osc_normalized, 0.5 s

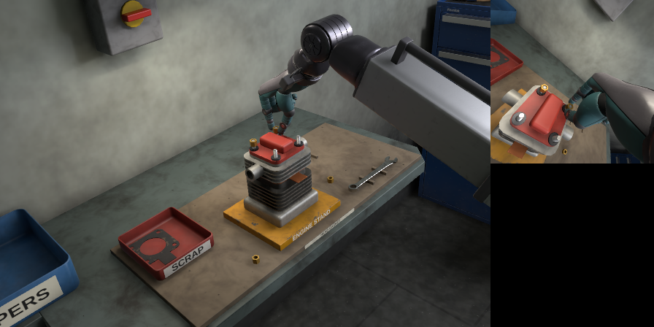R 786 194 200, 3 1 -100, 97 24 3, 0, tips 15 40 122, 16 66 123, 7 33 70, -8 29 65, -18 31 57. Base. Camera 30 644 658, 77 -37 -52, -49 -86 -11

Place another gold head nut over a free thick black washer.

[0.002, 0.001, 0.001, 0.000, 0.000, 0.000, 0.82, -0.001, -0.059, 0.000, -0.013, 0.031, 0.002, 0.000, 0.013, 0.075, -0.006, 0.006, 0.066, -0.007, 0.005, 0.065, 0.000, 0.000, 0.000]
